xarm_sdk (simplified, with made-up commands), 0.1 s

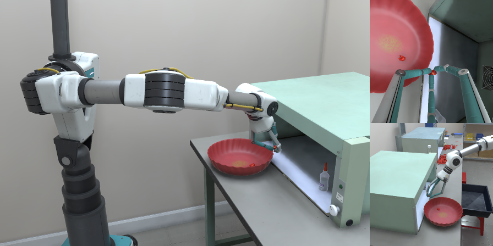R 719 158 89, 31 48 -82, 93 2 36, 11, tips 0 -6 198, 14 8 199, -12 7 199. Camera 676 -1101 685, -21 91 -37, 98 21 -4
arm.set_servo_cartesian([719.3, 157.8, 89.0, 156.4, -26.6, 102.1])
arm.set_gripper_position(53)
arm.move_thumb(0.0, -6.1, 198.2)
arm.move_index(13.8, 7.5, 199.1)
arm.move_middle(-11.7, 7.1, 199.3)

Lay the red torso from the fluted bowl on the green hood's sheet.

arm.set_servo_cartesian([748.1, 144.9, 84.8, 153.2, -33.2, 97.2])
arm.set_gripper_position(0)
arm.move_thumb(0.0, -4.1, 198.1)
arm.move_index(7.0, 5.0, 197.1)
arm.move_middle(-4.9, 4.8, 197.2)
